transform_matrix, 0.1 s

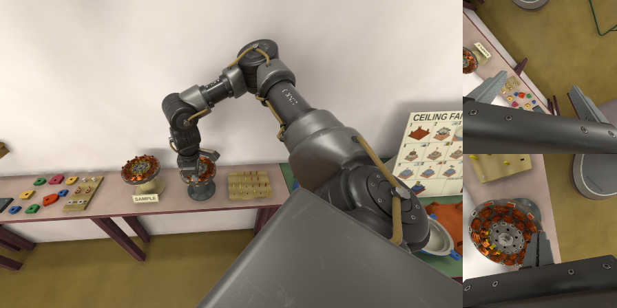R 500 -274 173, 4 -4 -100, -74 67 -6, 2. L 583 246 498, 0 0 -100, 0 100 0, 110. Base. Head -46 43. Camera 107 -60 693, 51 -53 -68, -72 -69 0
right matrix: -0.673 -0.739 0.040 0.500 -0.740 0.672 -0.039 -0.274 0.002 -0.056 -0.998 0.173; gripper: 0.002
left matrix: -1.000 0.000 0.000 0.583 0.000 1.000 0.000 0.246 0.000 0.000 -1.000 0.498; gripper: 0.110
base: 0.000 0.000 0.000
head: -0.804 0.752

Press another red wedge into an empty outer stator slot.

right matrix: -0.673 -0.737 0.059 0.500 -0.740 0.671 -0.057 -0.274 0.003 -0.082 -0.997 0.166; gripper: 0.003
left matrix: -1.000 0.000 -0.001 0.583 0.000 1.000 0.000 0.246 0.001 0.000 -1.000 0.498
